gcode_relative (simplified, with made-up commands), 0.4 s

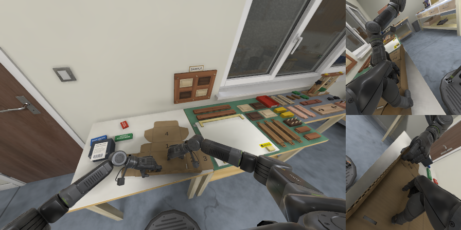R 420 -70 17, 19 3 -98, 4 100 4, 55, tips 15 -8 123, 15 82 129, 6 43 74, -10 40 66, -21 39 60. L 341 55 37, -11 -25 -96, -8 97 -24, 26, tips 20 -15 107, 17 -69 105, 6 -43 74, -10 -40 66, -21 -39 60. Base. Camera 70 -8 708, 73 -12 -67, -15 -99 0

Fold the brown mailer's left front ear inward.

T1 G91 G1 X0.1 Y-0.4 Z-0.1 A0.0 B0.0 C0.0 S67.1
T1 M100 (index) 1.3 15.9 -6.1
T2 G91 G1 X1.5 Y0.2 Z0.1 A-0.3 B-0.7 C0.5 S3.4
T2 M100 (thumb) 4.5 -11.8 -2.7
T2 M100 (index) 2.8 13.6 -4.6
T2 M100 (middle) 0.1 0.1 -4.8
T2 M100 (ring) -0.6 0.1 -4.6
T2 M100 (little) 1.2 -0.4 -2.8
M100 (base) -0.1 -0.4 -0.1
